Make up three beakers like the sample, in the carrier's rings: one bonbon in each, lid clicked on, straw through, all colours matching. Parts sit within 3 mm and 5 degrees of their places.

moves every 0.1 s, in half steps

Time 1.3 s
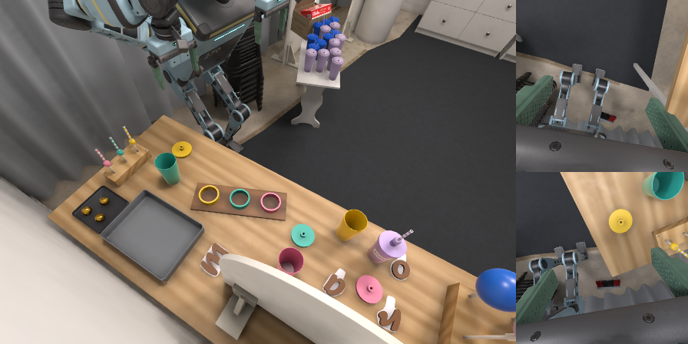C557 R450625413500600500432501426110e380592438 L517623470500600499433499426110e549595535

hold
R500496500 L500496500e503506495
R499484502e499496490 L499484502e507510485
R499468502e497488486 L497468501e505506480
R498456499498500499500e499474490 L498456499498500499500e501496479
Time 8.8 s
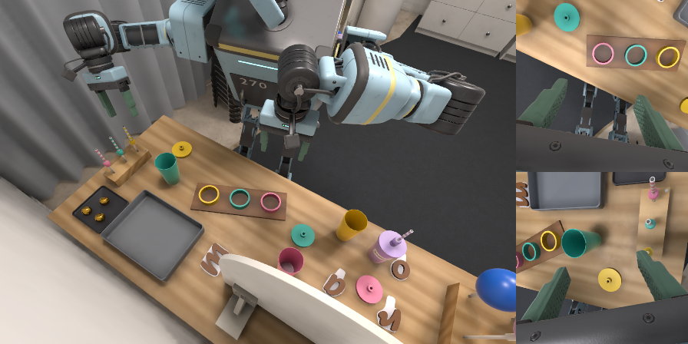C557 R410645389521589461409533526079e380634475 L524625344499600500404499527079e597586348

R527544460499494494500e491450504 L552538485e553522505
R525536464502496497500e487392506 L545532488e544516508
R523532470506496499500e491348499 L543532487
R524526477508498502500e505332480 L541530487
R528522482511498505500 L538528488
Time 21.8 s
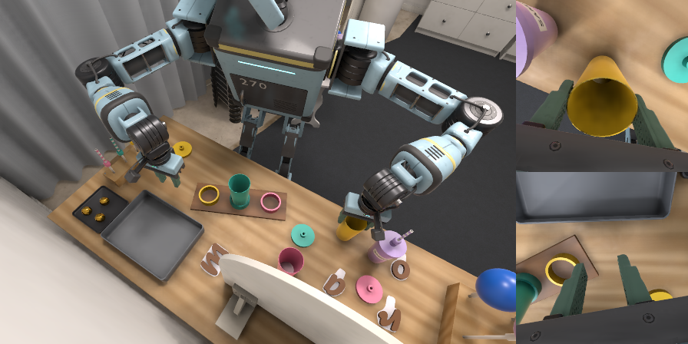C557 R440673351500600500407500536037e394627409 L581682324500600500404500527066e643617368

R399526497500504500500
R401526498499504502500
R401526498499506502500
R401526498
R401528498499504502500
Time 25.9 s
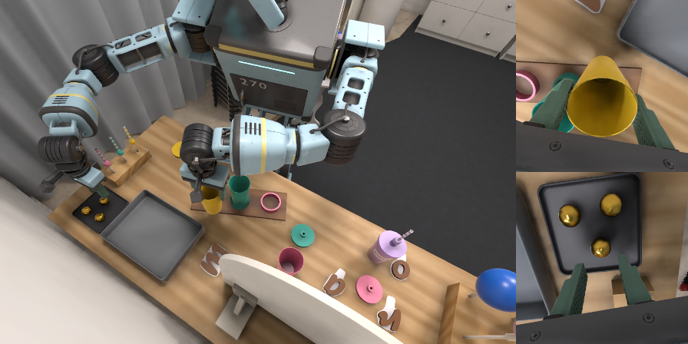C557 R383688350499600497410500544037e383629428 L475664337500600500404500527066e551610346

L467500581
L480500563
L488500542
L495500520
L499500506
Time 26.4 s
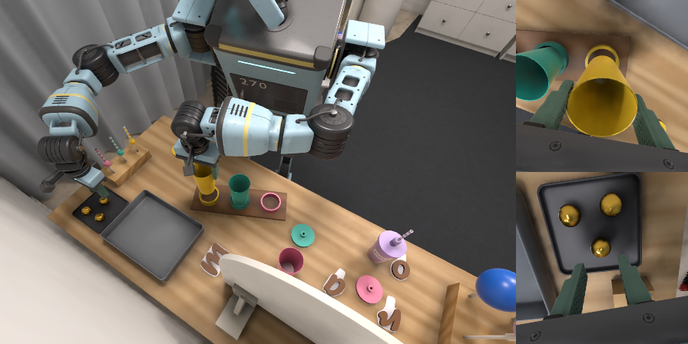C557 R383689350499600497410500544037e383629428 L469664354500600500404500527066e545609348

hold
hold
L501520498
L501542498
L500558500503500499500
L498558499
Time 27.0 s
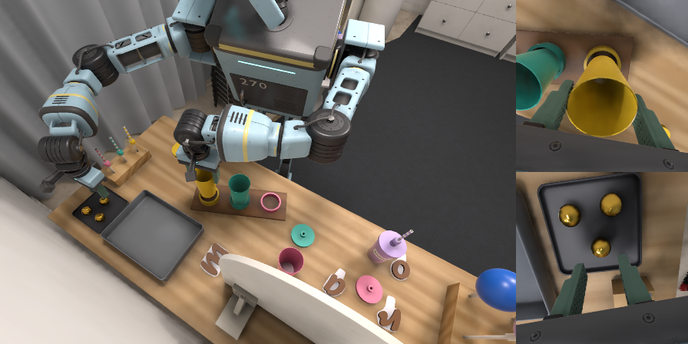C557 R383689350499600497410500544037e383629428 L469672354500600501404500527066e545613348

L500548500e497520501
L500532500
L500516500
hold
hold
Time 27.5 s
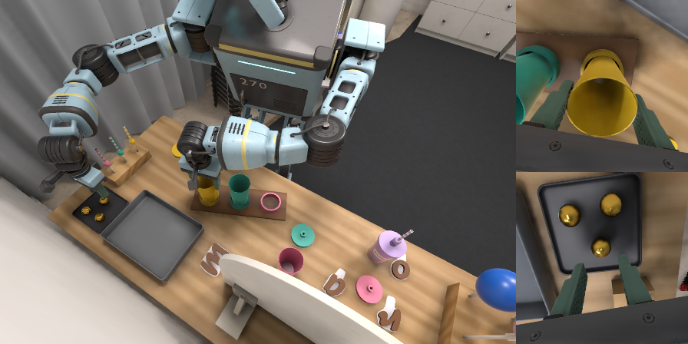C557 R383688350499600497410500544037e383629428 L469680354500600501404500527066e545617348

L500500500500500500514
hold
hold
hold
L500496500
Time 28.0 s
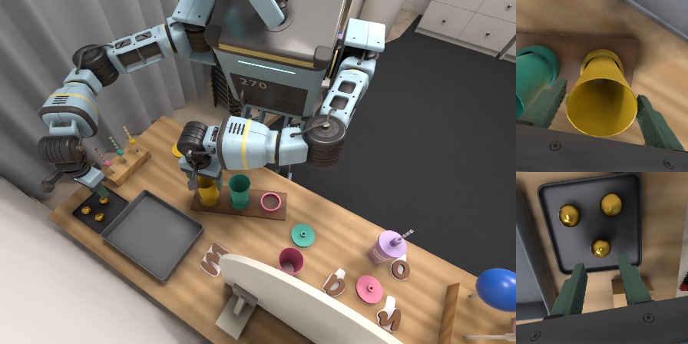C557 R383689350499600497410500544037e383629428 L469680354500600501404500527080e545617348

L500478500
L501460498
L504454498
L509456494
L527464475
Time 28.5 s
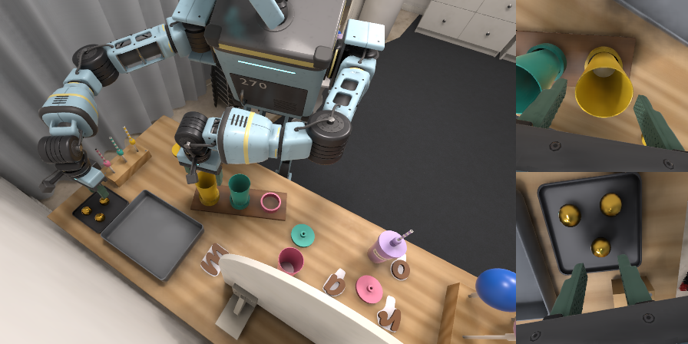C557 R383689350499600497410500544037e383629428 L469671354500600501404500527080e546612348

L549472455
L568482439e566486477
L576488429e575490478
L581494425e580494481
L583498426
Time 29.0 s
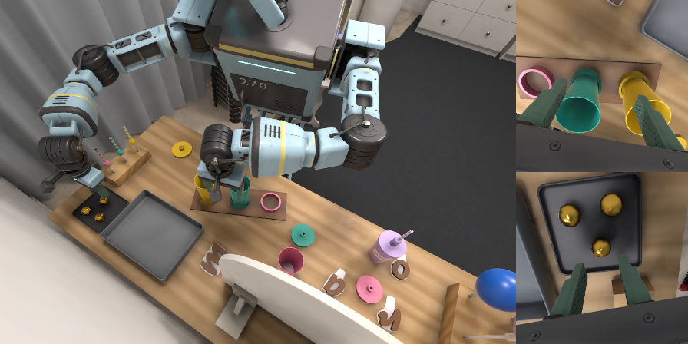C557 R383689350499600498410500544037e383629428 L488666337500600501404500527080e564610342

L582500428
L581502425
L581502425498500499500
L581502425e561498500
L580504427e553498502
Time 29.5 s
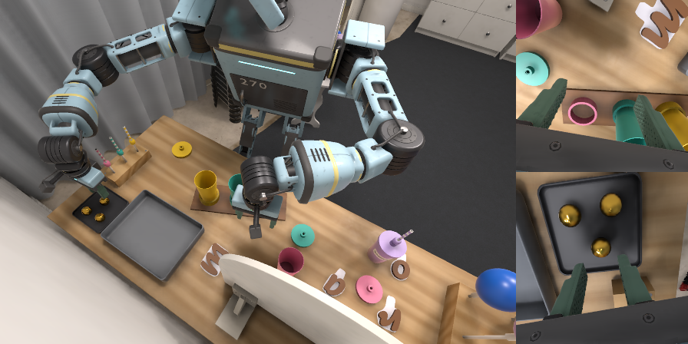C557 R383689350499600497410500544037e383629428 L508666319500600500404500527080e583611340

L580504427e547502503
L578508431e546508505
L573510435e537508504
L554508451e526506504
L533504469e512500503
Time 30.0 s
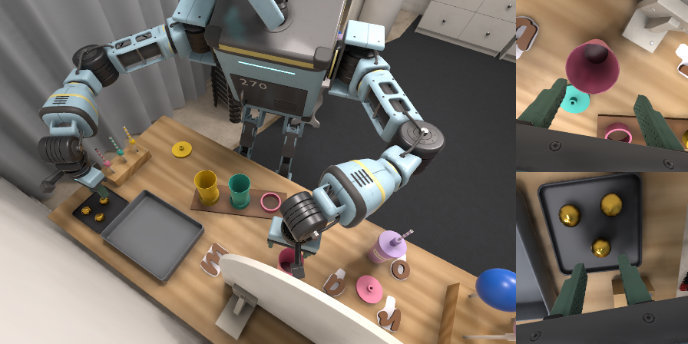C557 R383688350499600497410500544037e383629428 L529668299500600500404500528080e594612341

L516504486
hold
L500502500
hold
hold
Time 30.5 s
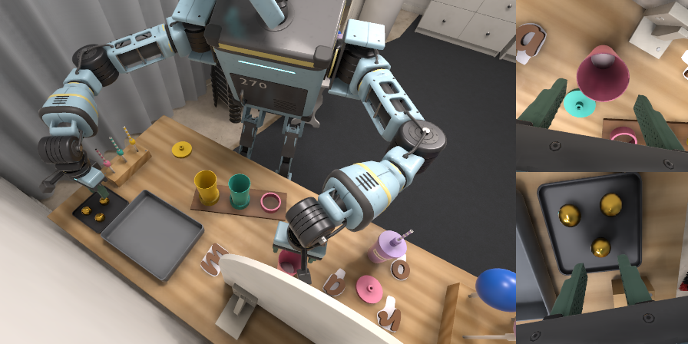C557 R383689350499600498410500544037e383629428 L532668297500600500404500527080e594612341

hold
L498516492
L496532483
L497548489
L499554494
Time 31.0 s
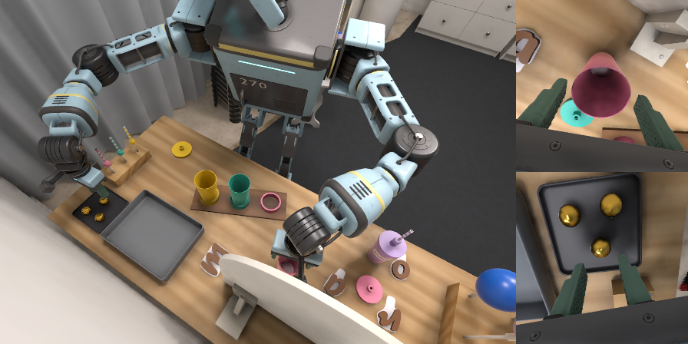C557 R383689350499600497410500544037e383629428 L531676295501600500404500527080e592615341

L500548500
L500530500
L500514500
hold
hold
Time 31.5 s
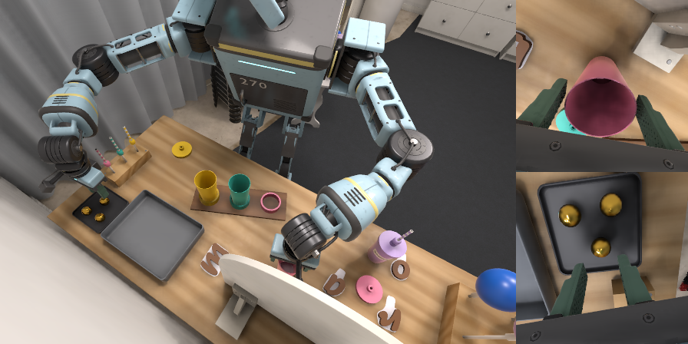C557 R383688350499600497410500544037e383629428 L531682295500600500404500527080e592619341

L500500500499500502484
hold
L502500501500500500500
hold
L500500500500500500495
hold
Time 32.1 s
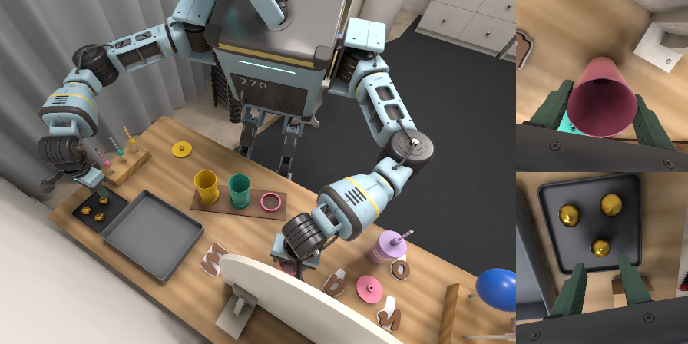C557 R383689350499600497410500544037e383629428 L531682295500600500404500527066e592619341

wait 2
L500486500
L500472504
L494464525
L491464549e518474502
L485466573e526474504
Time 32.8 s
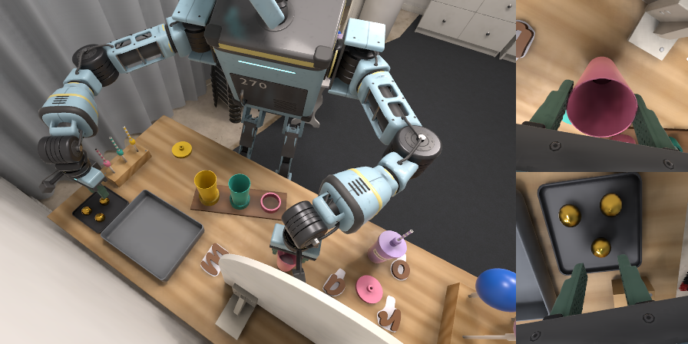C557 R383689350499600497410500544037e383629428 L530675300500600499404500527066e595615341

L481470592e523478505
L481476599
L480476601
L481482603503500499500
L479480602
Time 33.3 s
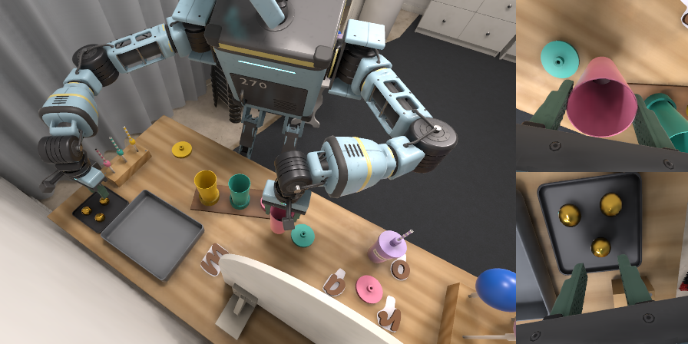C557 R383689350499600498410500544037e383629428 L525668327500600499404500528066e600611343

L480482598e491482499
L482486587
L485490566
L490492543
L496496521
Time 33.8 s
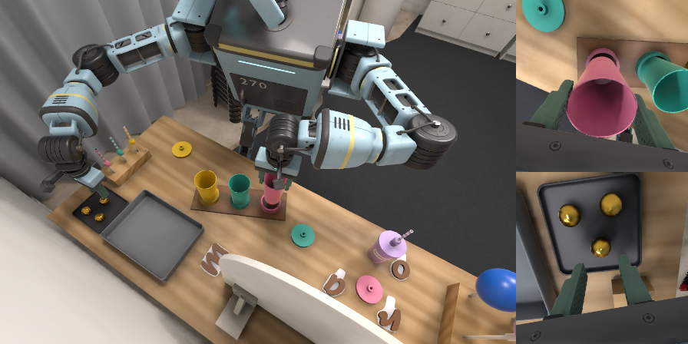C557 R383689350499600497410500544037e383629428 L521665346500600500404500528066e597608342

hold
L500500500
hold
L500504500
L500520500
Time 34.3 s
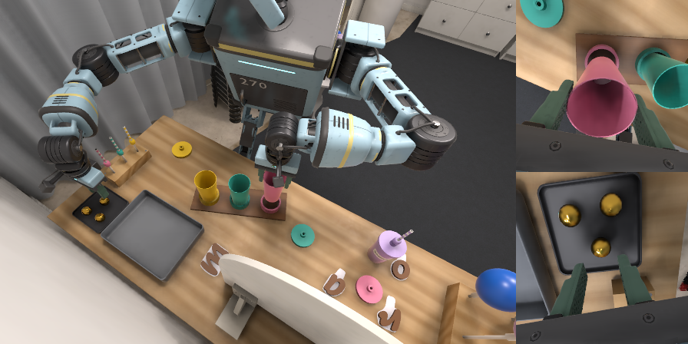C557 R383688350499600497410500544037e383629428 L521665348500600500404500528066e597608342

L500540500
L500554500499500502500
L500558500
L500548500
L500532500
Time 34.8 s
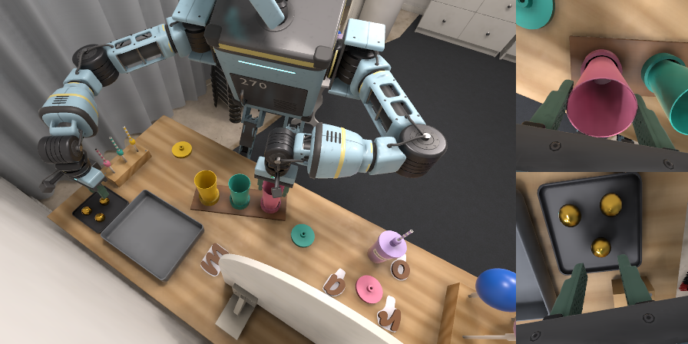C557 R383689350499600497410500544037e383629428 L521679348499600500404500527066e597616342

L500516500
hold
hold
hold
R497514493503500499500 L500500500500500500514
R495528490505500496500 L500496500
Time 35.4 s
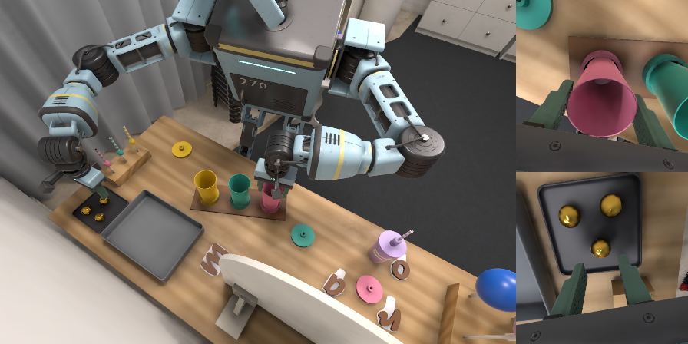C557 R383689349499600498410500544037e384629427 L521680348499600499404499527073e597617342

R496542491504500498500 L500480500e500484500
R499546494 L500460500e504472500
R498540499 L503452499
R498526499 L508450498
R500512500 L529446494
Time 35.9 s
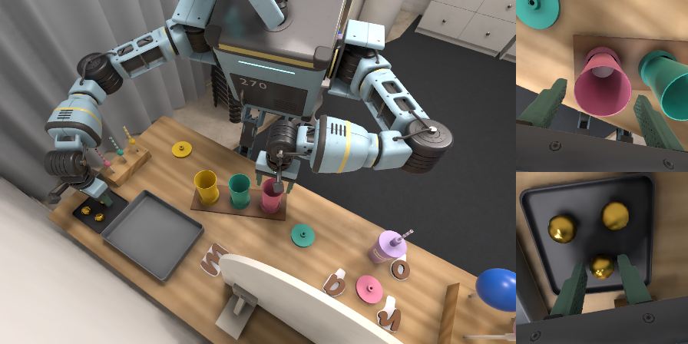C557 R382700348500600500410500544037e386634424 L521670348499600499404499528080e599611342

R500504500500500500489 L552440492
L571436492
L581436491
L586436490501500498500e584472540
L587438488
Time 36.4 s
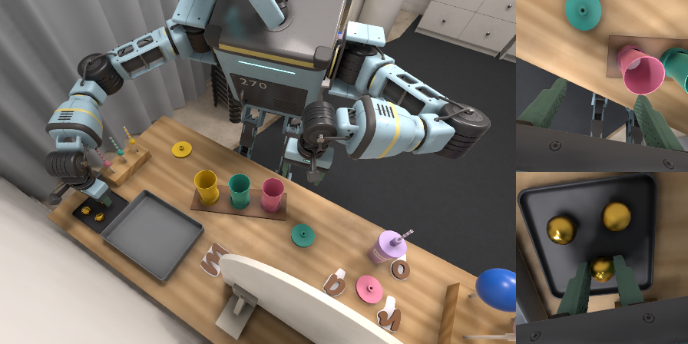C557 R382700348500600500410500544028e386634424 L538655346499600499404499527080e618604350

L588438486
L590440487
L585444489
L576448491
L559460492
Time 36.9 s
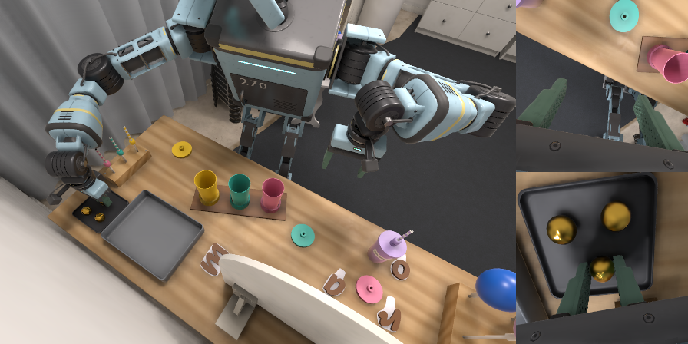C557 R382700348500600500410500544028e386634424 L564637342499600500404499528080e636602363

L539474494
R500500500 L518488497
hold
L500500500
hold
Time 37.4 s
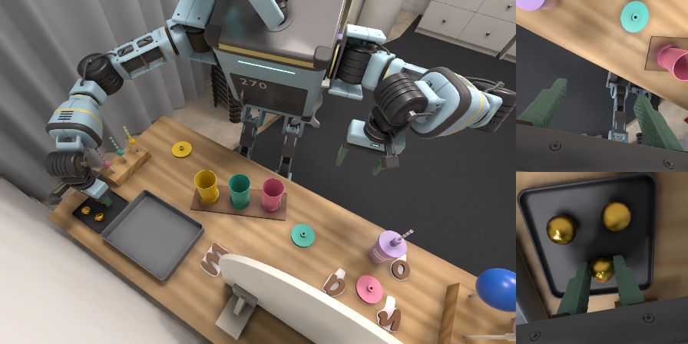C557 R382700348500600500410500544028e386634424 L569633342500600500404500528080e639602365

R500496500
R502480501
R507462500
R527442502
R549430504
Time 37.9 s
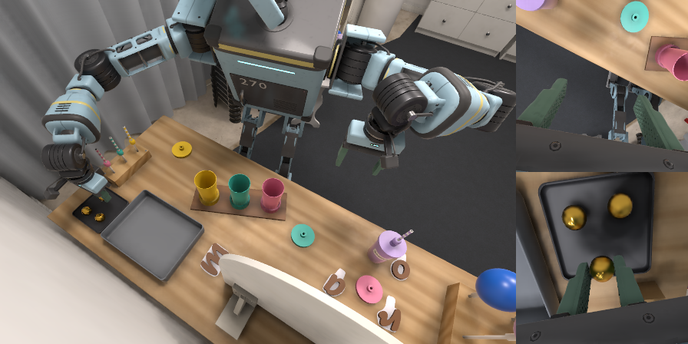C557 R386690348500600500410500544028e385631425 L569633341500600500404500528080e639602365

R567426506
R578432506
R585440507
R592446507
R596456508
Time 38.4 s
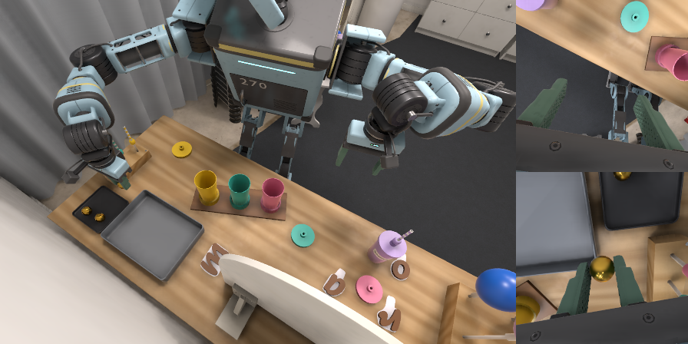C557 R409673350500600500410500544028e385626423 L569633342500600500404500528080e639602365

R599464507
R602474509e516490466
R602480509e520490463 Le501494503
R602484509
R605486508498500499500
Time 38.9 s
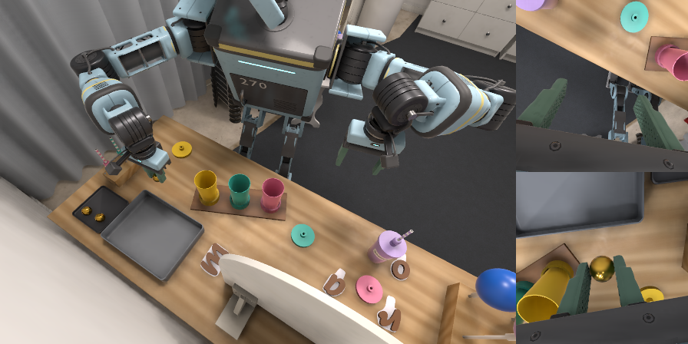C557 R437667352500600500410500544028e390624414 L569633342500600500404500528080e639601366

R608492508
R605492506497500501500
R599494507
R591498509498500499500
R569500507498500499500
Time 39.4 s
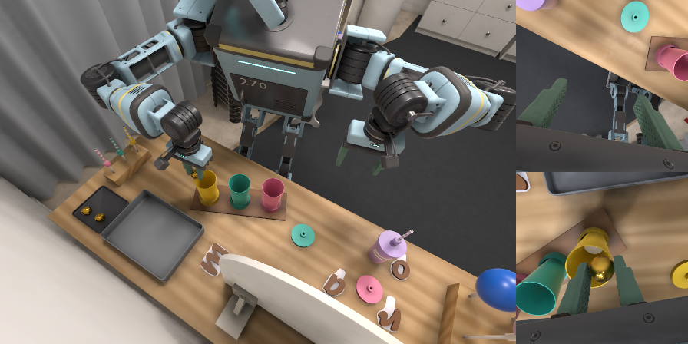C557 R464665354499600498410500544028e402624400 L569633342500600500404500528080e639601366

R545500504
R521500501
R507500500
R500500500
hold
R498502499
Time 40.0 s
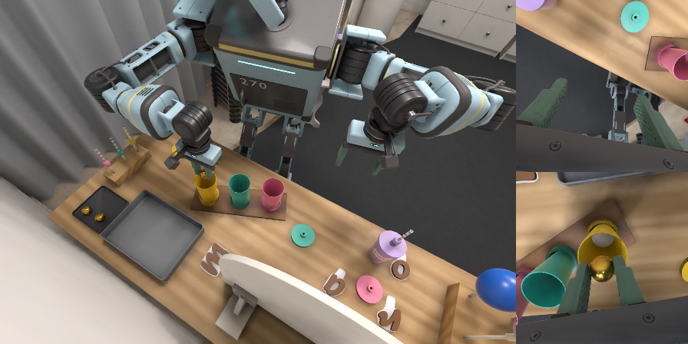C557 R468665354499600498410500544028e405625396 L569633342500600500404500528080e639601366

R499516502503500499500
R499532502506500499500
R499546502
R500552500
R500544500
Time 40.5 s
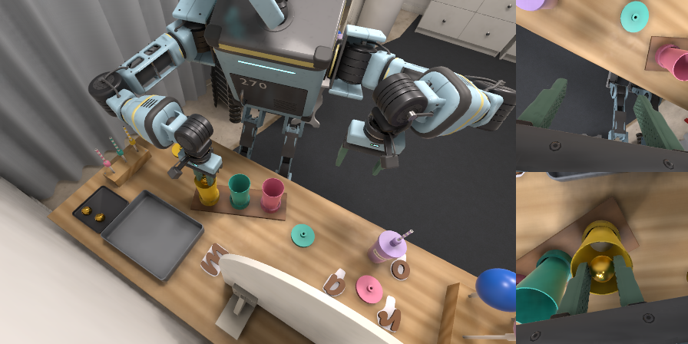C557 R468676354500600500410500544028e405630397 L569633342500600500404500528080e639601366

R500530500
R500516500
R500506500500500500503
hold
hold
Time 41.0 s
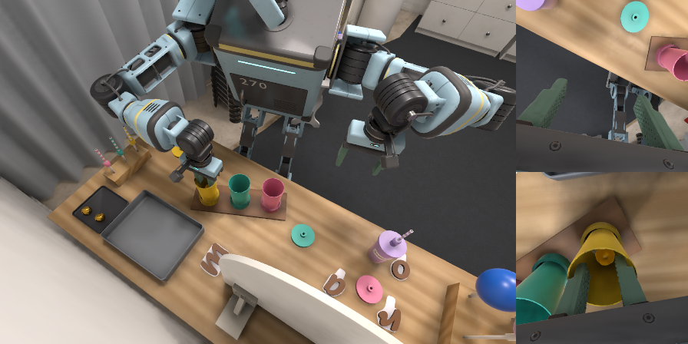C557 R468679354500600500410500544031e405632398 L569633342500600500404500528080e639601366

hold
hold
hold
hold
R498478499
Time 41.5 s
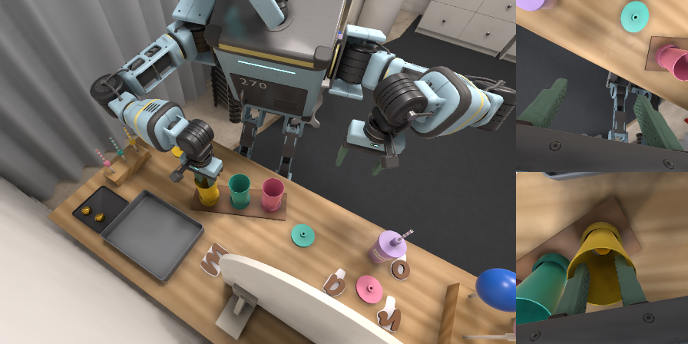C557 R468679354500600500410500544031e405632398 L569633342500600500404500528080e639601366

R498456499
R494446499500502500500
R482450498500504500506e488466504
R450462493500506500500
R423480488500508500500
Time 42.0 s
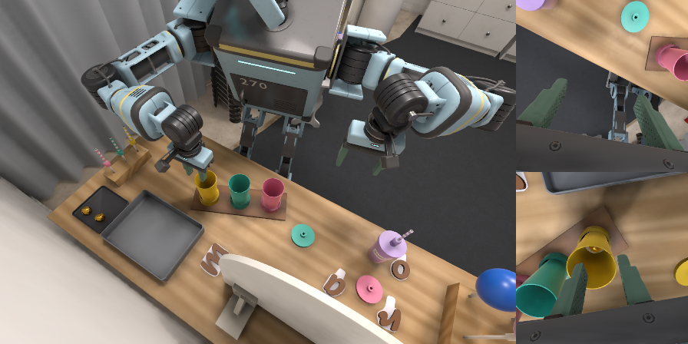C557 R461666353500600500412500547037e402624399 L570633342500600500404500528080e639601366

R402496484500510500500
R395510484500510500500
R393518483500512500500
R394522482500512500500
R394524482500510500500
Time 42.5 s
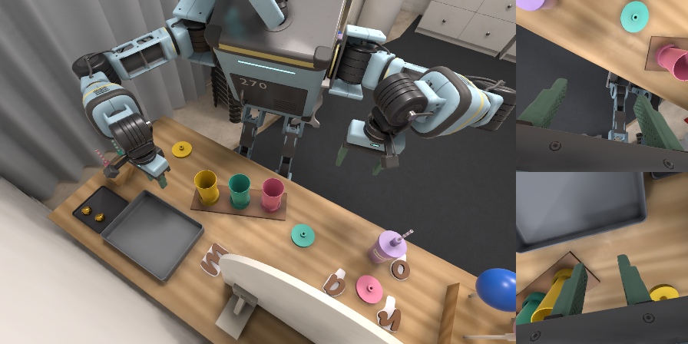C557 R432670349501600500417501556037e391625412 L569633342500600500404500528080e639601366

R395528484499510502500
R396530485499510502500
R396530483501510503500
R396530483499512502500
R397532484499512502500
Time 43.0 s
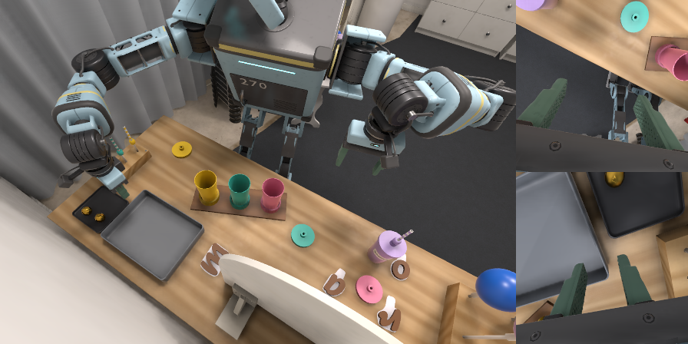C557 R403678345500600500423500564037e387627420 L569633341500600500404500528080e639601366

R397534484499510502500
R398534482499510502500
R402534484496510502500
R411530485496510502500
R432522489499508502500
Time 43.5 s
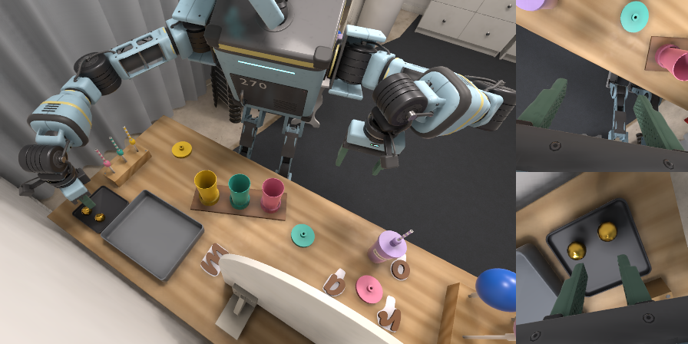C557 R376687341499600498430501571037e388629419 L569633342500600500404500528080e639601366

R455514489499504502500
R480508495
hold
hold
hold
hold
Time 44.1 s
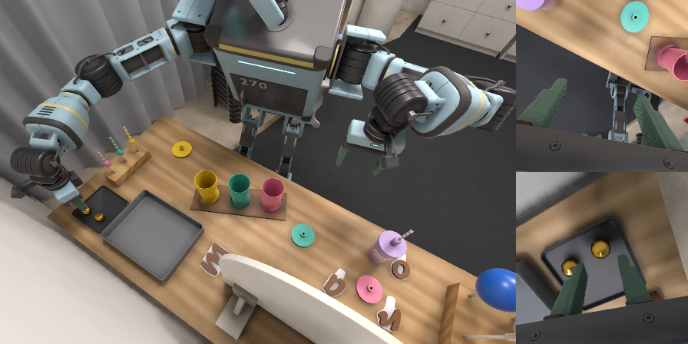C557 R372689340498600498430500572037e389630417 L569633342500600500404500528080e639601366

hold
R496512495503502499500
R494528491504500498500
R495542492504500498500
R498546496
R498538499500500500500
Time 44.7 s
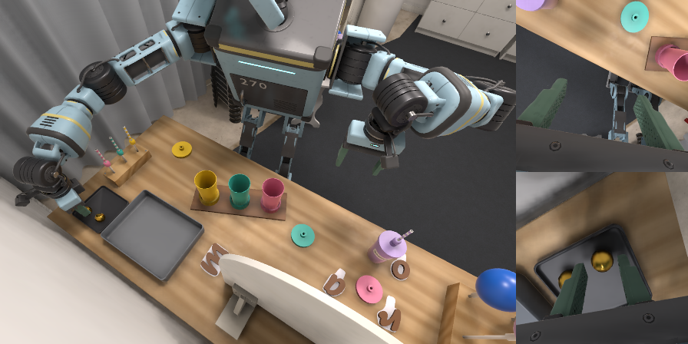C557 R371697339500600500431499572037e393633412 L569633341500600500404500528080e639601366

R500526500 L500500500
hold
R500504500
hold
R500500500500500500490
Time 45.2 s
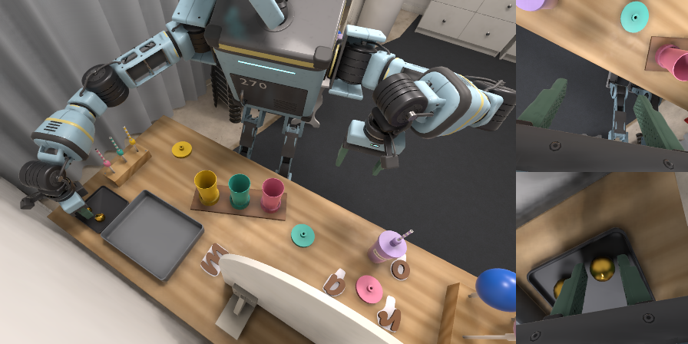C557 R371700339500600500431500572037e393634412 L569633341500600500404500528080e639601366

hold
hold
R500500500500500500497
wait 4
R500480500
R502458501
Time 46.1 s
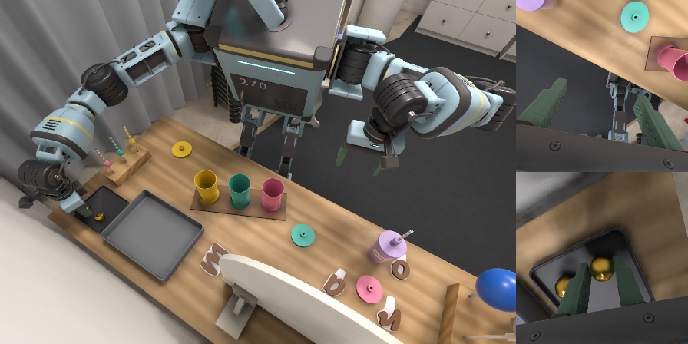C557 R371697339500600500431500572028e393634412 L569633341500600500404500528080e639602366

R509432501
R520418503
R537412504
R555416506
R571430506
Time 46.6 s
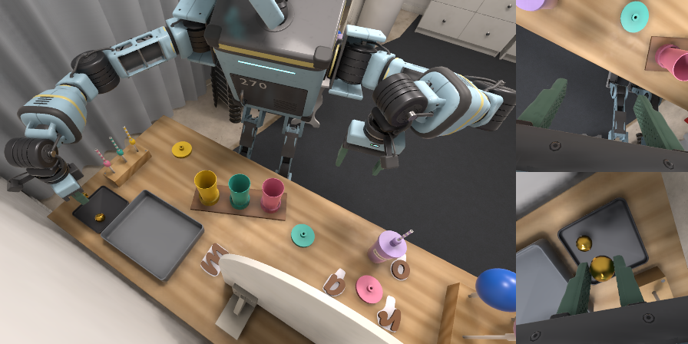C557 R381675340499600500431500572028e389625416 L569633341500600500404500528080e639601366

R584444509e492476509
R594458511
R599470511
R601480511
R604486510
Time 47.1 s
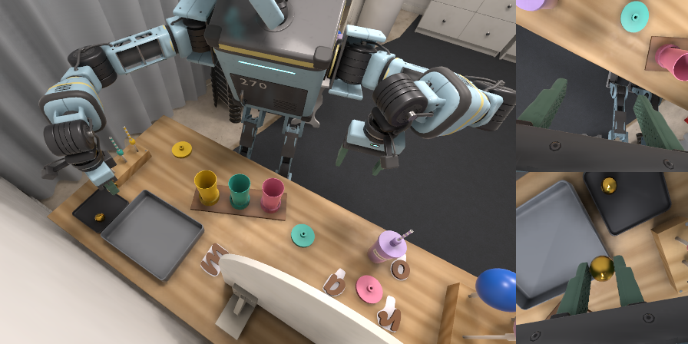C557 R405666342499600500431499572028e388622416 L569633341500600500404500528080e639602366

R603494512
R603498512498500499500
R604500510
R604500510
R604500510501500498500
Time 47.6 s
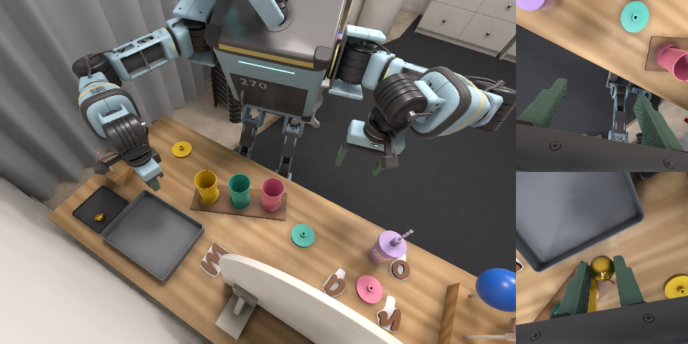C557 R436665345499600499431500572028e393624409 L569633341500600500404500528080e639601366

R603500512
R605502513e538498458
R603502512
R603500512
R603500512
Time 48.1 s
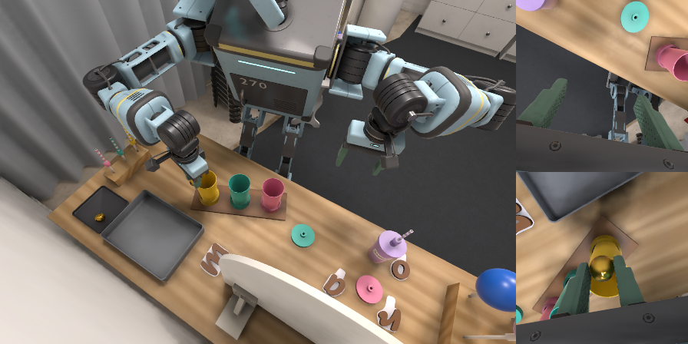C557 R465666348499600500431500572028e404624397 L569633341500600500404500528080e639601366

R602500509497500501500
R602500509e561484455
R597500510e561472458
R588498510499500502500e560480464
R566500508e549492474
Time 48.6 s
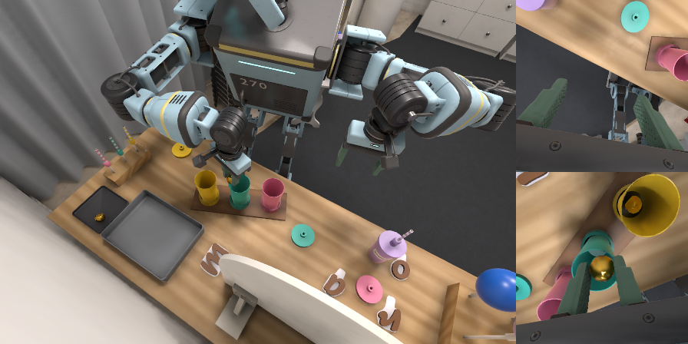C557 R491666351498600498431499572028e421620385 L569633341500600500404500528080e639602366

R542500505
R520500503498500499500
hold
hold
hold
R500516500504500498500
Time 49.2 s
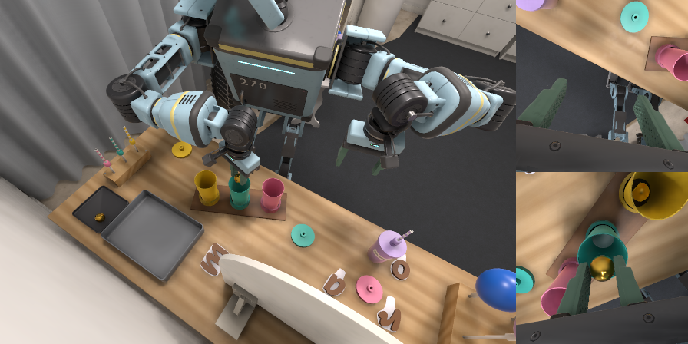C557 R494666351498600498431500572028e426620383 L569633341500600500404500528080e639602366

R500534500507500497500
R498548499
R498552499
R500544500
R500530500
